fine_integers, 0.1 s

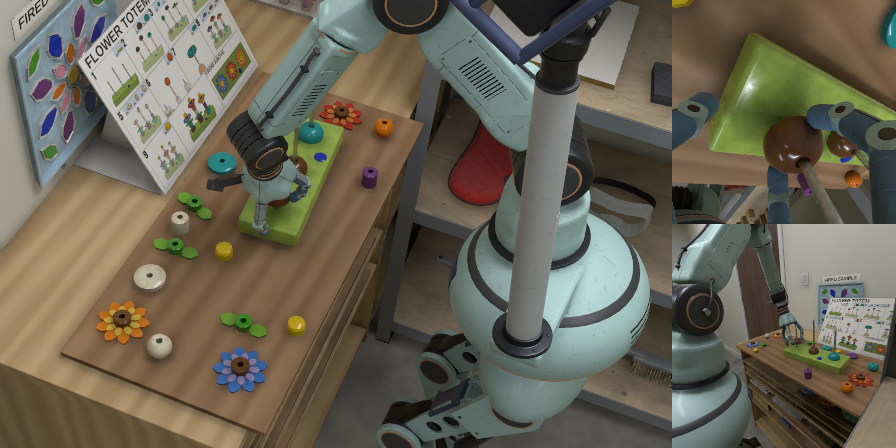R 394 103 87, 7 -40 -91, 18 -90 40, 69, tips 0 -63 145, 31 10 146, -30 11 145. Base. Camera -184 1171 1378, 26 -62 -74, -88 -47 8
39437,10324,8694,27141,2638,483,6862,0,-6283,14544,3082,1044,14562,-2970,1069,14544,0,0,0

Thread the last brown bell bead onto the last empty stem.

39341,10302,6795,27119,2659,492,5337,0,-6304,14543,2018,872,14314,-1957,902,14258,-2,2,0
